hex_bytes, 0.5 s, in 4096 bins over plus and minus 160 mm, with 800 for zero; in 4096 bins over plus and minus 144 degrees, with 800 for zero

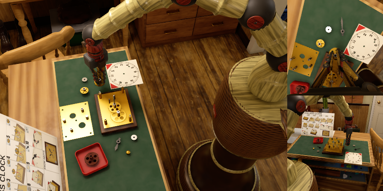R -174 1120 859, -1 100 0, 76 1 65, 10. Base. Camera 1220, 2 82 57, 100 -3 0

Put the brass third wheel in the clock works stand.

3EC70D461800800800FF1800800800
